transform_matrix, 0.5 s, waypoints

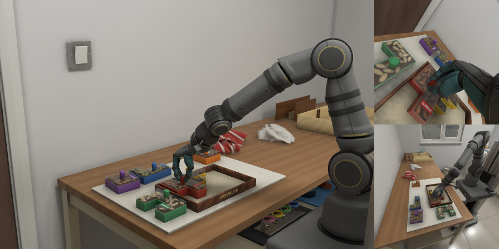R 479 163 64, 2 0 -100, 100 9 2, 8, tips 13 29 104, 20 50 105, 5 49 105. Base. Camera -282 884 498, 70 -67 -25, -69 -72 1
matrix: -0.086 0.996 0.018 0.479 0.996 0.086 -0.003 0.163 -0.005 0.017 -1.000 0.064; gripper: 0.008; thumb: 0.013 0.029 0.104; index: 0.020 0.050 0.105; middle: 0.005 0.049 0.105
base: 0.000 0.000 0.000

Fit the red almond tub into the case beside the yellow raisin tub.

matrix: -0.086 0.996 0.018 0.478 0.996 0.086 -0.003 0.165 -0.004 0.017 -1.000 0.078; gripper: 0.017; thumb: 0.013 0.023 0.104; index: 0.020 0.056 0.105; middle: 0.005 0.055 0.105
